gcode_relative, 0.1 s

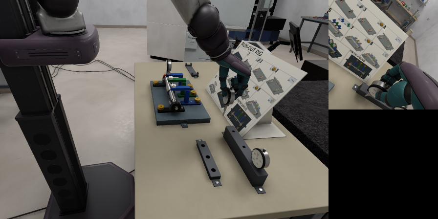R 563 -273 1060, 3 -1 -100, 100 -8 3, 14, tips 16 36 126, 21 67 128, 1 64 131, -10 40 66, -22 39 60. Base. Camera 240 -740 1331, 20 81 -55, 98 -22 4

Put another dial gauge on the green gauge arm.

G91 G1 X-7.9 Y22.2 Z3.2 A-0.2 B-0.5 C0.1 S0.3
